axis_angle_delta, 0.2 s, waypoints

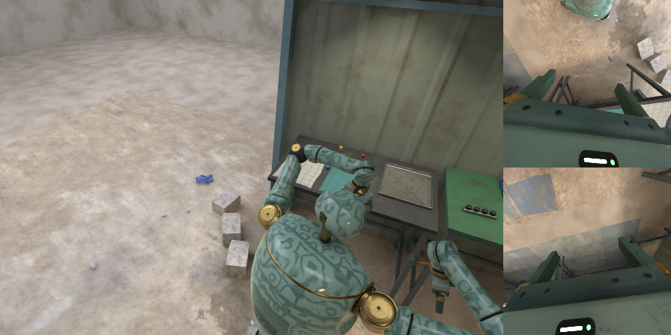R 383 -328 233, 13 -27 -96, 91 41 1, 110. L 404 80 314, 0 0 -100, 0 100 0, 110. Base. Camera -504 -354 1206, 50 62 -60, 79 -62 2

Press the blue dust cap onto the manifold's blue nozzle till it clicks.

right position: 0.0 0.0 0.0; rotation: -0.04 -1.00 -0.04 0.1
left position: 0.0 0.0 0.0
base: 2.1 0.0 1.8
